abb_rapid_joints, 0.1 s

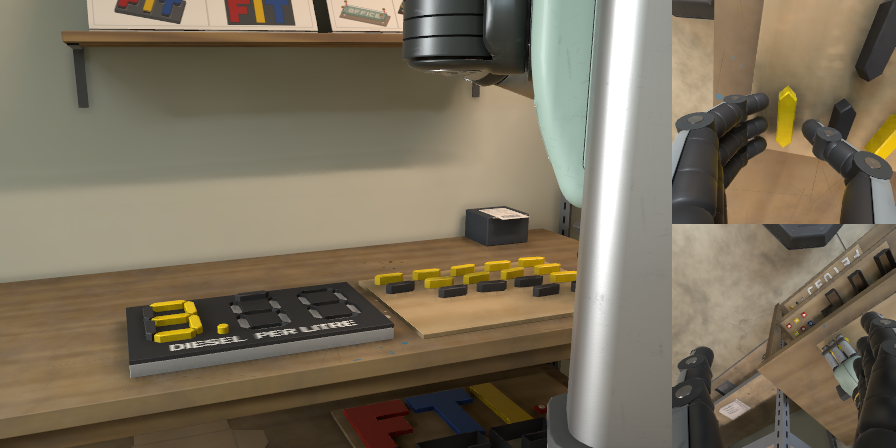R joints 129 36 -113 132 -70 24 94, 397 -146 276, 0 0 -100, 0 100 0, 126, tips 0 -75 145, 23 74 147, 0 74 147, -23 74 147. L joints 87 4 -111 71 -69 4 23, 556 0 40, 0 1 -100, 72 70 0, 30, tips 0 26 145, 23 -22 147, 0 -22 147, -23 -23 147. Torso joints 783. Base. Camera -683 144 425, 93 28 -23, 29 -96 -1
T_ROB_R: MoveAbsJ [129.2,35.5,-113.1,131.5,-69.8,24.0,93.8], vmax, fine, tool0;
T_ROB_R: g_MoveTo 126.1;
T_ROB_R: Set_thumb [0.0,-75.3,145.1];
T_ROB_R: Set_index [23.0,73.6,146.7];
T_ROB_R: Set_middle [0.0,73.6,146.7];
T_ROB_R: Set_ring [-23.0,73.6,146.7];
T_ROB_L: MoveAbsJ [87.4,3.5,-111.2,71.4,-69.2,3.9,23.2], vmax, fine, tool0;
T_ROB_L: g_MoveTo 29.9;
T_ROB_L: Set_thumb [0.0,25.5,144.7];
T_ROB_L: Set_index [23.0,-21.8,146.9];
T_ROB_L: Set_middle [0.0,-22.1,146.7];
T_ROB_L: Set_ring [-23.0,-23.0,146.6];
Set_torso [783.2];
Set_base [0.0,0.0,0.0];

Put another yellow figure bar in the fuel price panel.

T_ROB_L: MoveAbsJ [86.4,3.7,-111.5,70.9,-68.2,3.2,23.1], vmax, fine, tool0;
T_ROB_L: g_MoveTo 10.7;
T_ROB_L: Set_thumb [0.0,14.4,144.7];
T_ROB_L: Set_index [23.0,-13.2,146.8];
T_ROB_L: Set_middle [0.0,-13.5,146.7];
T_ROB_L: Set_ring [-23.0,-11.4,146.6];
Set_base [0.1,0.1,0.0];
